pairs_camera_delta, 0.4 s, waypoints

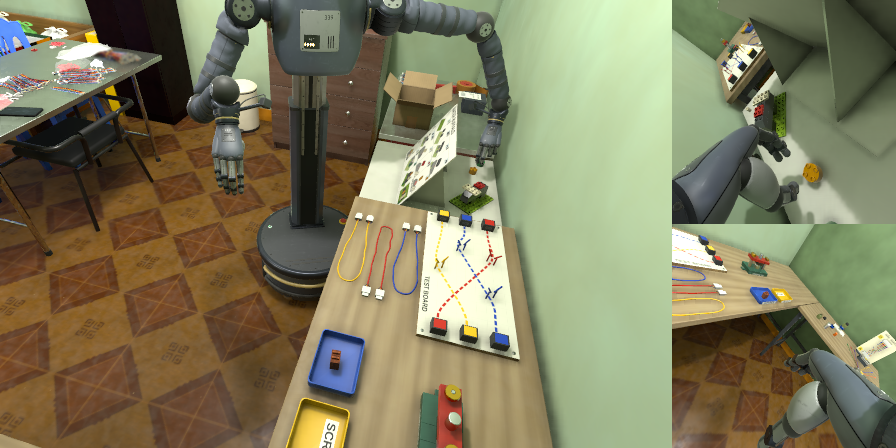R -263 -127 991, -7 74 67, 18 67 -72, 96, tips 15 -12 123, 21 106 124, 4 106 125, -13 107 122, -28 104 102. L 596 -273 1504, 4 72 69, 43 -64 64, 37, tips 15 -22 124, 23 -74 125, 6 -75 125, -10 -40 65, -22 -39 59. Base. Camera 845, 7 -74 -67

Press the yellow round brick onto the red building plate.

R: position x=+0 y=-1 z=+0 rotation rx=-0.1 ry=+0.0 rz=+0.0 | L: position x=-8 y=+4 z=+16 rotation rx=-1.4 ry=+7.8 rz=+3.7 grip=+6 thumb thumb_x=+0 thumb_y=+5 thumb_z=+1 index index_x=+0 index_y=-2 index_z=+1 middle middle_x=+0 middle_y=-1 middle_z=+1 ring ring_x=+0 ring_y=+0 ring_z=+1 little little_x=+1 little_y=+0 little_z=+1 | base forward=+0 left=+0 turn_left=+0.0
